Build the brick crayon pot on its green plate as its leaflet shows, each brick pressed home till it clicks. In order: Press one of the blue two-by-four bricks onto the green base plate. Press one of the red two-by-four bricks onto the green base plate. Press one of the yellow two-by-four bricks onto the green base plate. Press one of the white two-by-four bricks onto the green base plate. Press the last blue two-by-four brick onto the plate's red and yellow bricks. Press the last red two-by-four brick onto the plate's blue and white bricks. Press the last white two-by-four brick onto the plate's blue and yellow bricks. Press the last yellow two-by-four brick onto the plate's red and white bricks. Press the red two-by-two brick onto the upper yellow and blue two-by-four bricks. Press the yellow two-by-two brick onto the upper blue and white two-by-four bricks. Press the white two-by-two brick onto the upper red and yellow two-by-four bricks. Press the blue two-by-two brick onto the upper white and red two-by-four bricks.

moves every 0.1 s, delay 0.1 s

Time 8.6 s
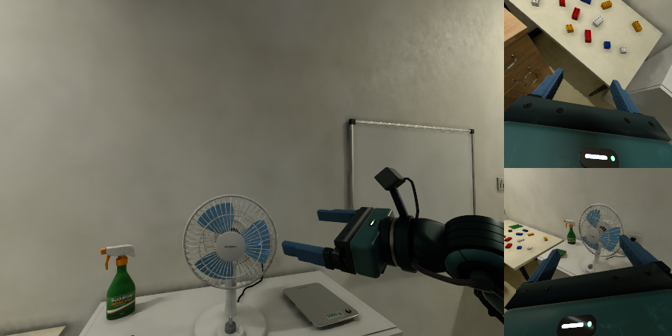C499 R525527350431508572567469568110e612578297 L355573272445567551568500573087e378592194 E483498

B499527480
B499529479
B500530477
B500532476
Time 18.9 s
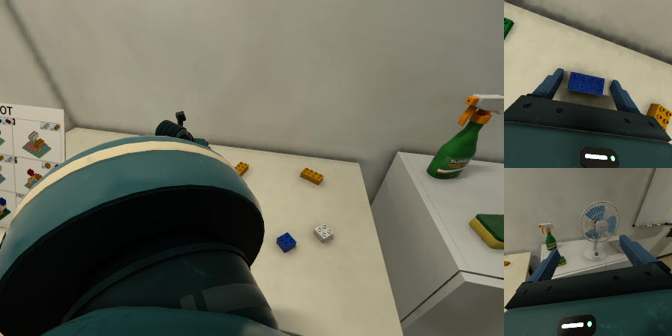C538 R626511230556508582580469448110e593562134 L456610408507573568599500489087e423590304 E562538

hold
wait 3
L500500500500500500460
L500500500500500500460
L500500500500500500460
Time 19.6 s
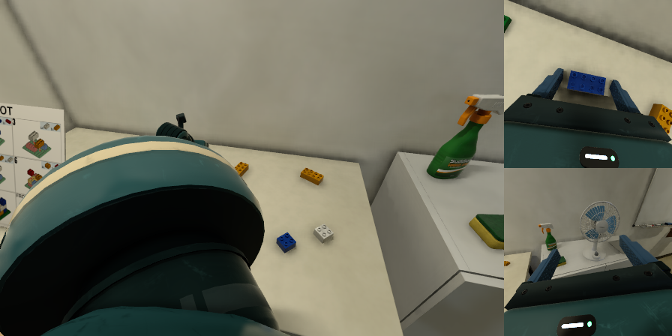C538 R626511230556508582580469448110e593562134 L456611408507573568599500489082e423590304 E562538

L500500500500500500460
L500500500500500500460
L500500500500500500490
L500500500500500500490
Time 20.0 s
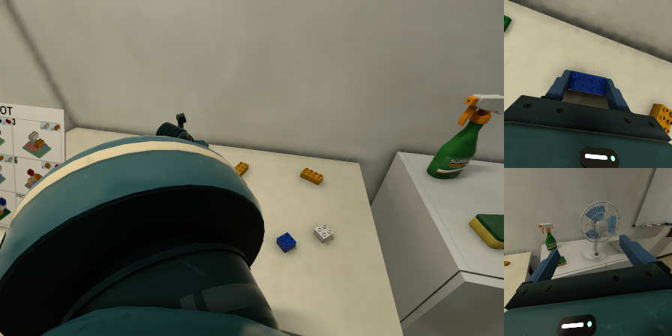C538 R626511230556508582580469448110e593562134 L456611408507573568599500489062e423590304 E562538

L500500500500500500490
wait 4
L500492500
L500483500
L500478500
L500480500
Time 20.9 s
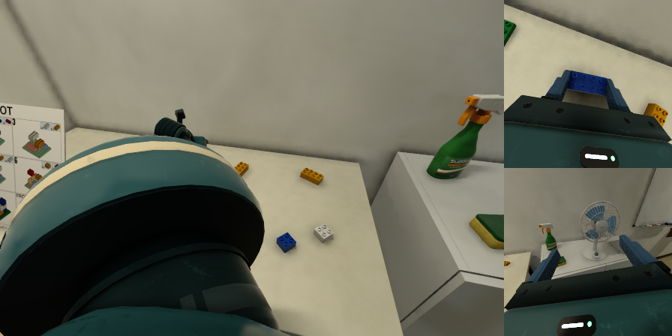C538 R626511230557508582580469448110e593562134 L456605407507573568599500489062e422589305 E562538

L500487500
hold
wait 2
L500500501
L496499504
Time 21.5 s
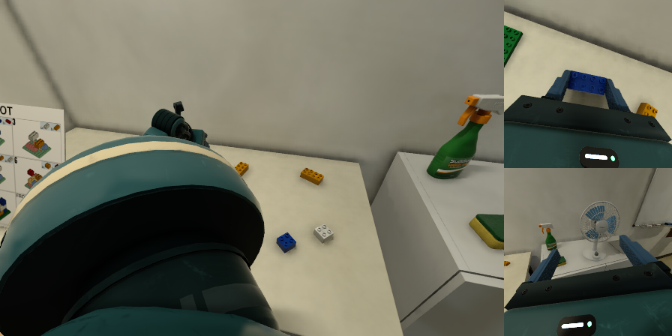C538 R626511230556508582580469448110e593562134 L456602407507573568599500489062e422588306 E562538

L490495509
L481492515e504500508
L474488520500499500500e507502513
L467487523e509501516
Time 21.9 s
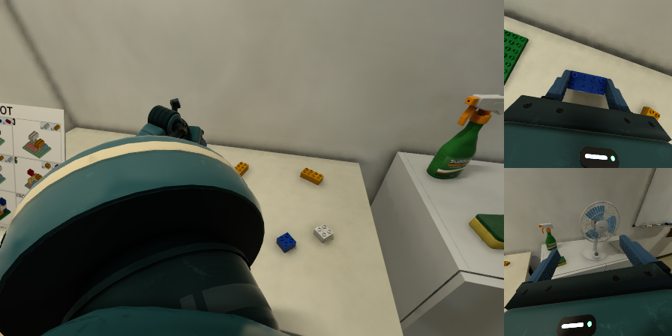C538 R626511230556508582580469448110e593562134 L450600412507573568599500489062e423587310 E562538

L460485525501498500500e510499519
L455485525e512498521
L451487524e513496523
L450490521e513494524
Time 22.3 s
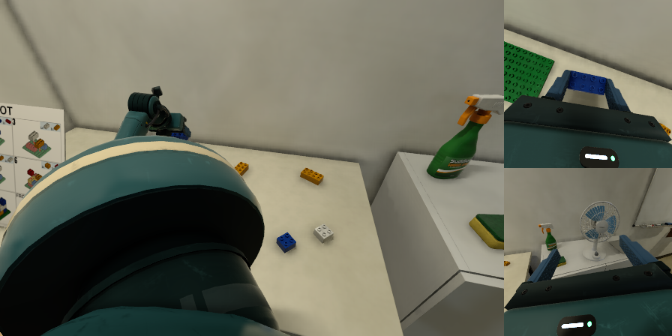C538 R626511230556508582580469448110e593562134 L433594422506573568600500491062e428586318 E562538

L451495517500500500500e512492524
L455500513500501500500e512492522
L461505509500503500500e511491520
L469510507500505501500e510491517
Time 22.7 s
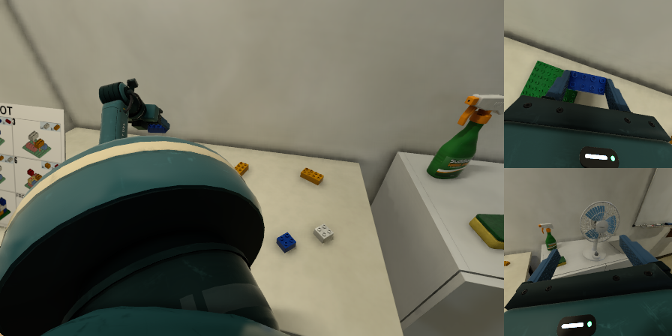C538 R626511230556508582580469448110e593562134 L414592429508573568599499489062e433582328 E562538

L478514505500507501500e509491515
L487515504501507501500e508494512
L493514503501507500500e507495510
L498512502500506500500e505495508
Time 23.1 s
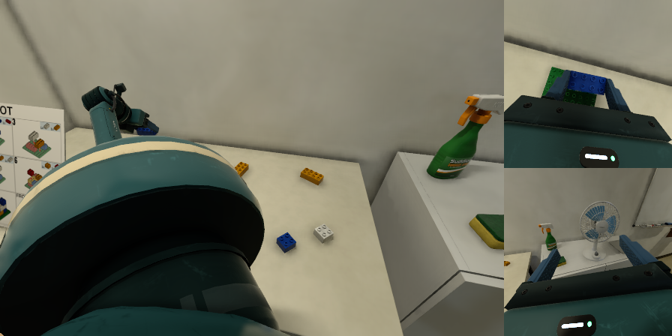C538 R626511230556508582580469448110e593562134 L405598431514573567598500480062e436579333 E562538

L500508501500504500500e503497505
L501504500500502501500
hold
hold
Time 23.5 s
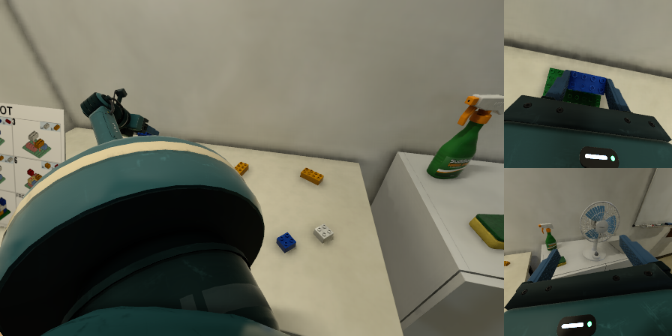C538 R626511230556508582580469448110e593562134 L405600431517573566597500475062e437579334 E562538

hold
L500504500
L500508500
L500507500e496501497
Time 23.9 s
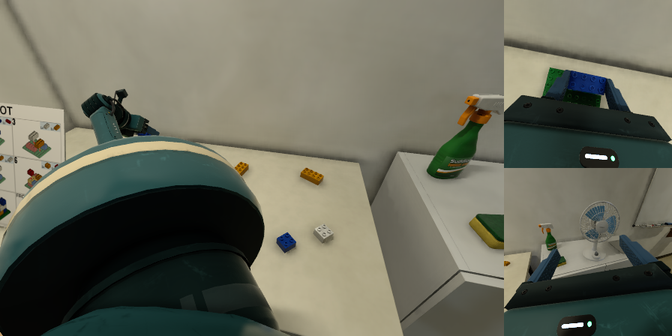C538 R626511230556508582580469448110e593562134 L405602431517573566597500475062e437579334 E562538

L500503500e494499496
hold
hold
hold
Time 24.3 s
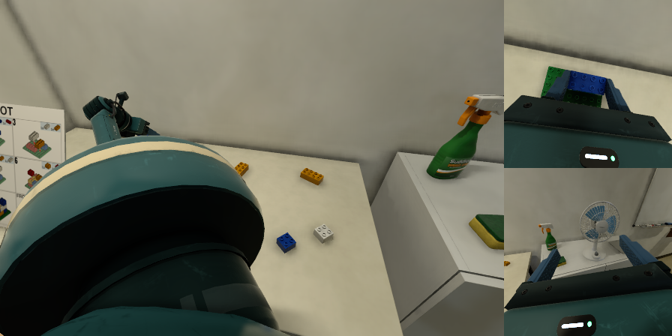C538 R626511230556508582580469448110e593562134 L405603431517573566597500475062e435579333 E562538

L497506499
L495511499500499499500
L496511499
L498506500
hold
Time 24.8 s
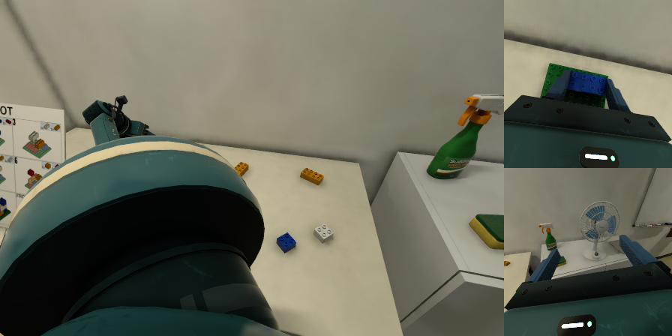C538 R626511230556508582580469448110e593562134 L404606431517573566597499475062e435579333 E562538

L500501500
hold
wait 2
L501500500
L501501500499500501500
